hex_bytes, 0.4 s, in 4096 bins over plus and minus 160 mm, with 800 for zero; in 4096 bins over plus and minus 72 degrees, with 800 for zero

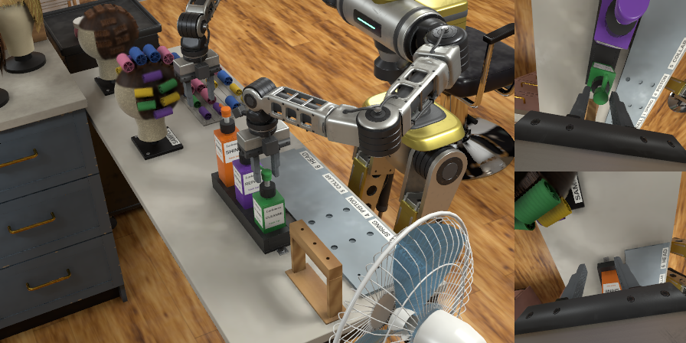R -216 982 1779, 0 100 0, 88 0 47, 50. L -47 1009 1450, 0 100 0, 90 0 43, 35. Base. Camera 1979, -4 57 82, 100 7 0

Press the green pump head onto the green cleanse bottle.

8008008008008008008B97F580A722800800800ADF800800800
